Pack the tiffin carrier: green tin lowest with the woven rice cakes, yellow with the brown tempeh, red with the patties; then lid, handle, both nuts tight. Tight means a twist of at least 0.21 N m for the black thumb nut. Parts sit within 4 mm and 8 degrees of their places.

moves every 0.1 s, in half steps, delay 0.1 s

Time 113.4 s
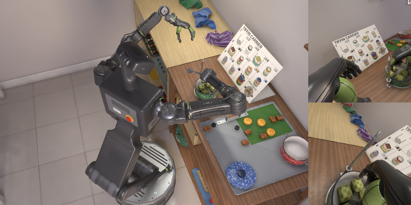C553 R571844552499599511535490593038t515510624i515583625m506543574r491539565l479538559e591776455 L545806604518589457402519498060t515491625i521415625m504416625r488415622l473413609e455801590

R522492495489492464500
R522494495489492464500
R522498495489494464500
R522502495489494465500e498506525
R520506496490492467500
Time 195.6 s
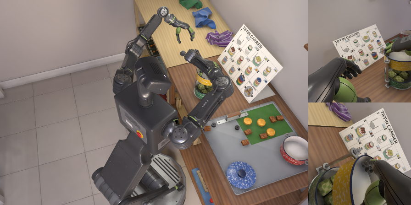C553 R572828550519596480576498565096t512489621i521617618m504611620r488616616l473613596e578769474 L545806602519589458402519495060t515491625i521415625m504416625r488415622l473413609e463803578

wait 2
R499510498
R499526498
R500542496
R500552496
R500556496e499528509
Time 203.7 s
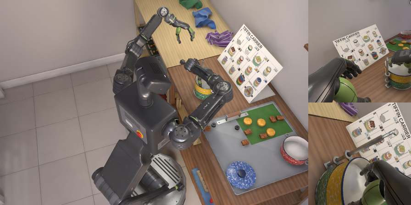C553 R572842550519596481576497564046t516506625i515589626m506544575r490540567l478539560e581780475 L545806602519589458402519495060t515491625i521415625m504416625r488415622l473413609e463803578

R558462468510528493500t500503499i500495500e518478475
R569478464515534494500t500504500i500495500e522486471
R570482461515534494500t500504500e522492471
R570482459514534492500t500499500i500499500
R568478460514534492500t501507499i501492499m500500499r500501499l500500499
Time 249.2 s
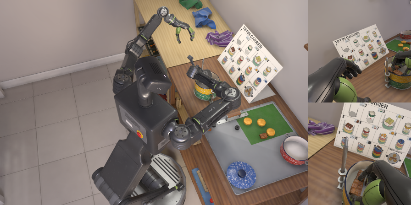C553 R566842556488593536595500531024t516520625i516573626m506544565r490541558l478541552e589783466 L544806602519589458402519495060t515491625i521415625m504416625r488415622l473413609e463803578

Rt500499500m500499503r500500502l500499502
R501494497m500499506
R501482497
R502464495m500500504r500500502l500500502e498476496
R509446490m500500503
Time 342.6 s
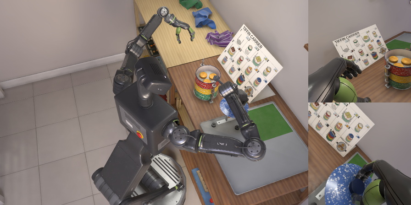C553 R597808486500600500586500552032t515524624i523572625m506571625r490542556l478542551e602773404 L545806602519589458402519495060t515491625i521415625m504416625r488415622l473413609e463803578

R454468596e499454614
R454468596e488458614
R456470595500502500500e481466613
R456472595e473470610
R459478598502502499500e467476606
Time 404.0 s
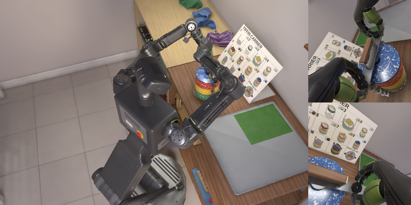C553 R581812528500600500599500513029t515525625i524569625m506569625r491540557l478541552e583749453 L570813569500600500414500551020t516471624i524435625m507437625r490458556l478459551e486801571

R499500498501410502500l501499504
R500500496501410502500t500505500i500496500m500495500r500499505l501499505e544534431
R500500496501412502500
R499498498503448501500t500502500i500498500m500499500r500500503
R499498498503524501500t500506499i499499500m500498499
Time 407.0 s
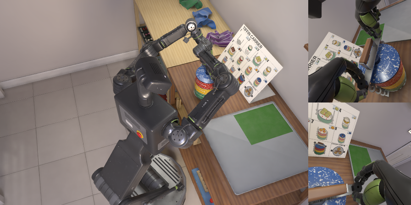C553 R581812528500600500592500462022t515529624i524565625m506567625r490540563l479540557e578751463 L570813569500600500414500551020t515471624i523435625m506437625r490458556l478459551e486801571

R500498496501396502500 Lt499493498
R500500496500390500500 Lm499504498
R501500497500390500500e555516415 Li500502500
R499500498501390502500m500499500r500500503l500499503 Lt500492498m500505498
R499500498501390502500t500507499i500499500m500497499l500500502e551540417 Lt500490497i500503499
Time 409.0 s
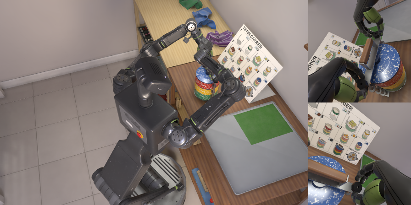C553 R581812528499600500598501521027t515527624i524568625m506569625r490540561l479540555e585750452 L570813568500600500414500551020t515471624i524435625m506437625r490458556l478459551e486801571

R499500498503390501500i500496500e553538416 Lm500505498
R501500497501398502500m500496500
R501498497500466500500i499500500m500500499 Lt500491498
R502498499502548499500t499511497i499497499m500496498r500501498l500500498
R498498501500594500500t500520494i499493498m500493497r500500497e457460566
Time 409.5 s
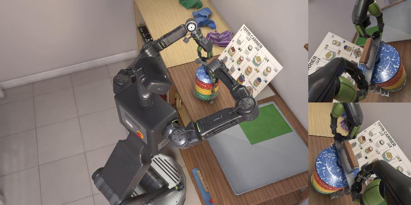C553 R581812528500600500558500581023t517528624i523565625m506565625r490540566l479539559e594756437 L570813568500600500414500551020t515472624i524436625m506437624r490458556l478459551e486801571

R498498501500608500500t502521493i499492497m500492497l501500497
R498496501499612498500t503521493i499491498m499490497r500500497
R500496500499612498500t504521493r500500497l501501498e442486592
R499496498499612498500m499489496l501501498
R497494499499610498500t504519494i499493498m500491497r500500497l500500498
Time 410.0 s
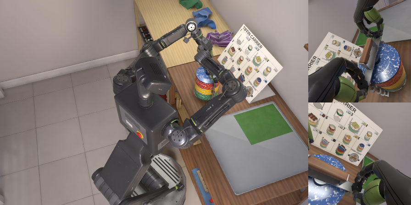C553 R581812528500600500600500506019t515530624i523563625m506565625r491540562l479539556e583750455 L570813568500600500414500551020t515471624i524435625m506437624r490458556l478459551e486801571

R497496499499580498500t503516495i499494498m500492497l500500498
R497496499500536500500t502513496i499495498m500494498r499500497l500500498
Rt502511497i499495498m500494498r499501498l500501498
Rt502510498i499496499
Rt502509498m500494498r500501499
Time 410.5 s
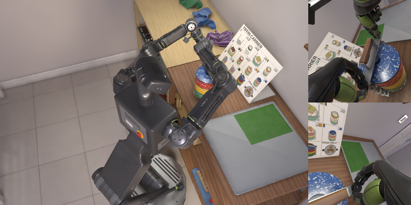C553 R581812528500600500587500452020t516530624i523564625m506565625r490540558l479540553e576753466 L570813568500600500414500551020t515471624i524435625m506437624r490458556l478459551e486801571

R499496498500502500500t501504499i500498500m500497499
R499498498500506500500t500500499i501500500m500501500r500499501l500499501
R499500498500480500500t500498500i500502500m500503500r500499501e502492488
R499500498501440502500t500497500i500503500m500503500
R500498496501418502500
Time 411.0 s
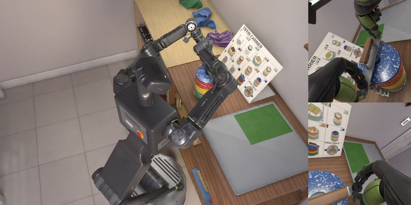C553 R581813528500600500592500461023t516528624i524566625m506568625r490540558l478540553e576752466 L570813568500600500414500551020t515471624i524435625m506437624r490458556l478459551e486801571

R500498496500412500500t500497500r500500501
R501500497502410499500r500500502l501500502e543498434
R501498497503410501500i500501500l501500504
R498498496501412502500r500500502
R498500496501412502500t499501500i500498500m500497500r500500506l500499505e544528431
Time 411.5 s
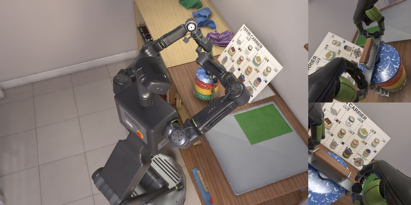C553 R581812528500600500591500542028t516525624i524568625m506569625r490540560l479540556e587751448 L570813568500600500414500551020t515471624i524435625m506437624r490458556l478459551e486801571

R499500498501410502500t499504500i500496500m500495500
R499498498501414502500i500496500
R501498497500468500500t500501500i500499500m500499500
R501498497500546500500t501508498i499497499m500496498r500501499l500501499e480476528 L499498498
R497498499500594500500t501517495i499493497m500493496r500500497l501500497
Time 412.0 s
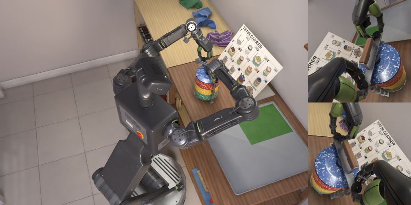C553 R581812528500600500557500582023t515527624i524565625m506565626r490540566l479539560e596758434 L570813568500600500414500551020t515472624i524436625m506437624r490458556l478459551e486801571

R498496501502608499500t502520494i499491497m500491496
R498496501499612498500i499491497r500500497l501500497e443472590
R499494498499612498500t504519494i498491498m500491497
R499494498499614498500t502509498i499496499m500496499r500500499 Lt500491498
R497494499499612498500t500499500i500501500m500500499r500500501l500500501e447512584
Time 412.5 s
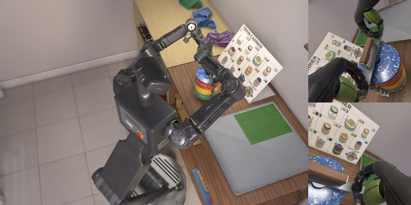C553 R581813528499600501600501498019t514529624i524564625m506564625r490540562l479539556e584750454 L570813568500600500414500551020t515471624i524435625m506437624r490458556l478459551e486801571

R497494499497554499500t500497500i500502500m500502500
R499496498500466500500i500502500
R500496496501410502500r500500501
R500498496501394502500m500500499e549496422
R501500497500392500500
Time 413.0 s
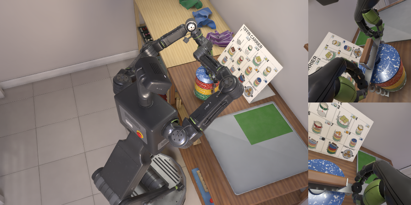C553 R581812528499600500600501505025t514526624i524566625m506566625r490540563l479539557e582750457 L570813568500600500414500551020t515471624i524435625m506437624r490458556l478459551e486801571

R499500498502390499500t501499500m500500501r500500502l500500502e554522414
R499500498503392501500t501503500m500500501 Lt500493498m500504498r500500501l500500501
R498500496501394502500t502510498i499496499m500496499r500501500l500500501
R501500497501442502500t502518495i499492498m500492497r500500497l500500498e526528458
R504500498501526502500t501521493i499490497m500491496l501500497 Lt501491497i499504499m500505498
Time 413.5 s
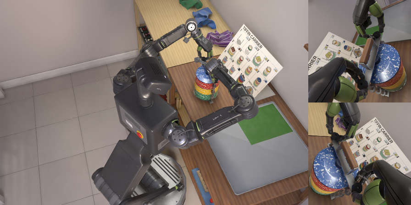C553 R580812528501600500552500585022t517528624i523564625m506565625r490540564l479539559e595757436 L570813568500600500414500551020t515471624i524435625m506437624r490458557l478458552e486801571

R500498500500586500500i499492498r500500497 Lt501488497i499505499m500505498r500499499
R498496501499606498500t501519494i498492498m499491497r500500497l501501498e450460580 Ll500500499
R500496500499610498500m499490496l500500498 Lm500506498
R499496498500612500500t503519494r500500497l500500498e443482590 Lt500489497
R498496496500612500500t501511497i500495499m500494498r500500499l500500499
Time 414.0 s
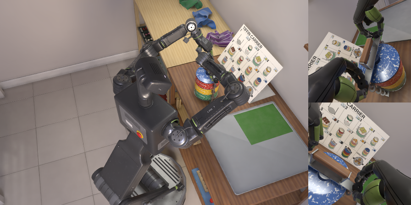C553 R581813528500600500598500521019t515530623i523563625m506565625r491540560l479539555e587751449 L570813568500600500414500551019t516471624i524435625m506437624r490457556l478458551e486801571

R498496496497610499500t500501500i500499500m500499500r500500501l500500501
R498496496497568499500t499498500i500502500m500502500
R498496496500482500500t500498500m500502500e502494490
R499498494503416501500 Lt499491498
R499498494503392501500
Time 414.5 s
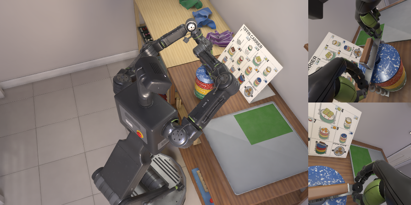C553 R581812528500600500599500490024t516527624i523566625m506568625r491540560l479539555e581750458 L570813568500600500414500551020t515471624i524435625m506437624r490457556l478458551e486801571

R501500497500388500500e553506416
R500500500500388500500 Li499504499m500505498
R499498498501390502500i500501500r499500506l500500504 Lt500491498m500504499
R501500497503392501500t500507499i500497500m500497499r499500504l500500503e550544420 Lt500492498
R501498497503426501500t500516496i499493498m500493497r499501500l500501500 Lt500493498
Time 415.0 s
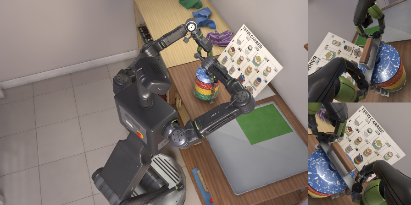C553 R581812528500600499561501579024t516527624i523566625m506567625r490540565l479539558e595756436 L570813568500600500414500551020t515471624i524435625m506437625r490457556l478458551e486801571

R499498498502508499500t501522493i499490497m500490496r500500497 Li499503499
R500498500500576500500m500492497r500500497l501501498 Lm500503498r500500501l501500501
R499496503500604500500i499491498m500491498r500500497l501501498e453460577 Lm500503499r500501501
R498496501499610498500t501519494m500490497l501501498 Lt500491498i500504499
R499494498499610498500i499492498r500501497l500500498 Lt500489497i499506499m500506498
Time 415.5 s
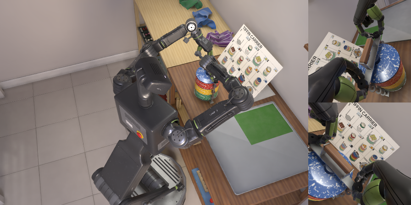C553 R581813528499600500590501545019t516531623i523563625m506566625r490540561l479541555e590752443 L570813568500600500414500551020t515471624i524435625m506437625r490457557l478459552e486801571

R499494498499610498500t501512496i499495498m500493497r500500499l500500499e444496587 Lr499499499l500500499
R497496499499612498500t500503499i500499499m500498499r500500501l500500501
R497494497499584498500t500498500i500501500m500501500 Lt499490498i499505499m500505498
R497496497500500500500t500497500i500503500m500503500
R500496496500426500500e529486451 Lt499492498i499504499m500504498
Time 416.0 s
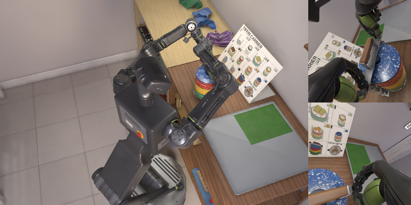C553 R581813528500600500592500462022t516529624i524564625m507568625r490540560l478541555e577752464 L570813568500600500414500551020t515471624i524435626m507437625r489457556l478458551e486801571

R500498496501394502500 Lt499494498i500503499
R501500497501390502500t500499500i500501500m500499500r500500501l500499501e553502416 Lt499495499m500503499l500500501
R501500497501390502500 Lt500495499r500501501l501500501
R499500498503390501500t499498501i500497501m500496501r500500505l501498504 Lt500493498i499504499m500504499
R499500498503392501500m500496501l501499504e552544419
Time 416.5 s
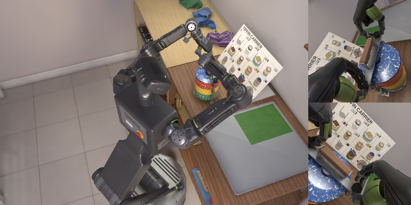C553 R581812528500600499584501554026t516526624i524567625m507568625r490540562l478540556e589751446 L570813568500600500414500551020t515471624i524435625m507436625r490457557l478459552e486801571

R499500498503414501500t499504500i500499500m500499500r500500503
R499498498502490499500t500516496i499495498m499494497r500501498l500500499
R497498499500564500500t501522494i499492497m499492496r500500497l501500497e472470542 Lt500490498i499504499m499505498r500499499
R496496502500600500500t502521494i499491497m499492497r500500497 Ll500500499
R499496503499610498500t504520494i499490497m500492497r500500497l501501497
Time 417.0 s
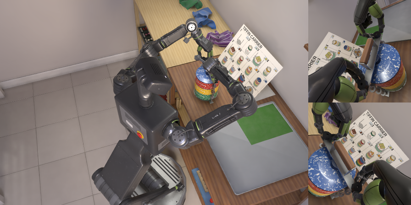C553 R581813527499600500575501566019t513529624i524564625m506563624r490540563l479539557e594755438 L570813568500600500414500551020t515471624i523436625m506437624r490457557l479459552e486801571

R501496502499612498500t505519494i498491497r500500497e440478593 Lr500500499
R498494501499612498500t505517495i498492498m500493498l500500498 Lt501492498m500504499
R498494501499612498500t505516495i498493498m500494498r500501497l500500498
R498494501499606498500t504514496i499493498m500495498l500500498 Lt501493498i500503499m500503499l500500501
R497494499499566498500t504512497i499494498r500501497l500501498e469510548 Lt500494498r500500501
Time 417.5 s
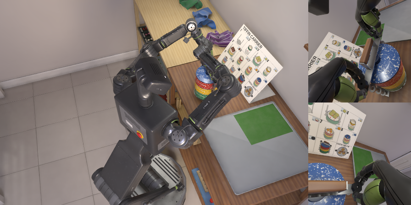C553 R581813528499600500595501470019t514530624i523564625m506564625r490541559l479540554e580751460 L570813568500600500414500551020t515471624i523435625m506437625r490457556l478459551e486801571

R497494499501526497500t504510497m500495498l500501498 Ll501500501
Rt504509498r499501498 Lt500493498r500501501
Rm500495498l500501499 Lt501490498i499505499m500505498
Rt503507499i499495499m500496499 Lt501488497r500500499
R497496499500504500500t501503500i500498500m500499500r501500500 Ll500500499
